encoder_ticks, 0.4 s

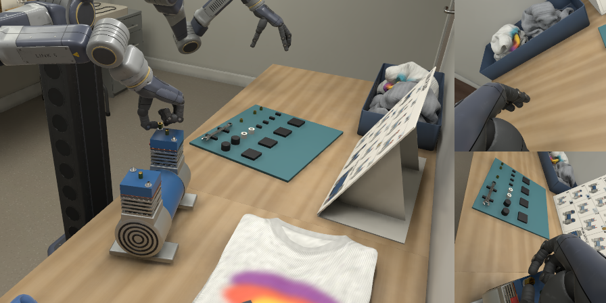R joints 90 87 -85 107 114 -70 -46, 384 -298 976, -1 0 -100, 50 87 -1, 6, tips 17 32 106, 19 61 108, 7 44 75, -9 41 67, -21 40 60. L joints 92 48 -51 116 50 -99 5, 374 447 975, 0 0 -100, -97 -26 0, 96, tips 15 12 123, 21 -106 124, 4 -106 125, -13 -107 122, -28 -104 102. Torso joints 550. Base. Camera 857 -1070 1425, -33 81 -49, 91 40 5
3071,3036,1086,3266,3349,1256,1522,6,17,32,106,19,61,108,7,44,75,-9,41,67,-21,40,60,3096,2591,1473,3365,2620,925,2110,96,15,12,123,21,-106,124,4,-106,125,-13,-107,122,-28,-104,102,550,0,0,2048

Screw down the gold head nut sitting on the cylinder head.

3070,3036,1086,3266,3349,1256,1522,0,10,37,106,27,55,107,7,45,74,-10,41,66,-20,40,60,3096,2591,1473,3365,2620,925,2110,96,15,12,123,21,-106,124,4,-106,125,-13,-107,122,-28,-104,102,550,0,0,2048
